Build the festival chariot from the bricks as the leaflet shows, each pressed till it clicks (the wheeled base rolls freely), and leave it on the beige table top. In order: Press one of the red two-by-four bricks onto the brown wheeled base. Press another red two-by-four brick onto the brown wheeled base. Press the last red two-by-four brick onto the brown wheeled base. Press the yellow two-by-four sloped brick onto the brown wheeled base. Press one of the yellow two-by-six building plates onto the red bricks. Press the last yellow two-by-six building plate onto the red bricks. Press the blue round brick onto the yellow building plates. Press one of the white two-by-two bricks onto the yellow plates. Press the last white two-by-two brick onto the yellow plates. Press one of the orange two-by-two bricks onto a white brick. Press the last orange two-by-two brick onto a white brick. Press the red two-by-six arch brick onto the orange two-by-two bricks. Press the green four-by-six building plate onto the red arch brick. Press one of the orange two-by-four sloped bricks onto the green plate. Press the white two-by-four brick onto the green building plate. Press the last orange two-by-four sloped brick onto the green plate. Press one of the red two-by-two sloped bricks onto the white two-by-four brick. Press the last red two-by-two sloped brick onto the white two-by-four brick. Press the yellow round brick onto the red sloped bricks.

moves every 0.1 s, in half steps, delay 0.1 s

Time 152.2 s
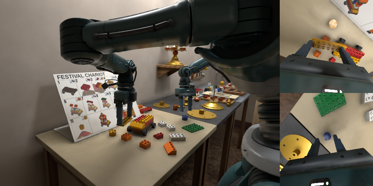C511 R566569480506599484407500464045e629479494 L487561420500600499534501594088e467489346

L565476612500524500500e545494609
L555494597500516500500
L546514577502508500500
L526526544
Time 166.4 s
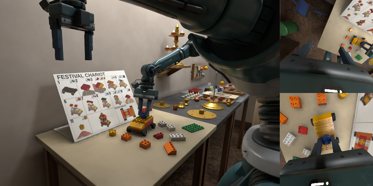C511 R505565444491598485413500548029e572482482 L454500370500600501547500588088e471468300

R501504504
R500502502500500498513
R500500502
hold
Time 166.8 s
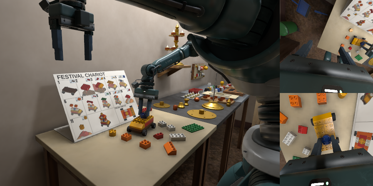C511 R505564444492598485412500548031e572482482 L454500370500600501547500588088e471468300

hold
R500496500e500490500
R502476500e502476502
R510456503502504500500e511466508
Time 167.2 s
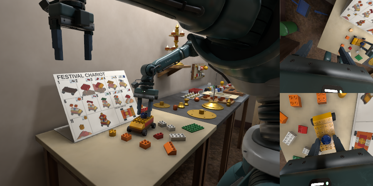C511 R505564444492599485413500548042e572481482 L454500370500600501547500588088e471468300

R544462518507526495500
R582482532512550490503
R600510538514566484500
R596530536515568482500
